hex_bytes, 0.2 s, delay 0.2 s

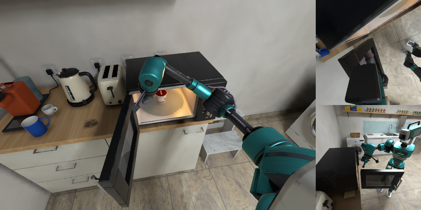R -75 393 453, -24 91 35, 94 31 -14, 40. Camera 1492, -3 67 74, 100 5 0

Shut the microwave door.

63B6307047278917B6000
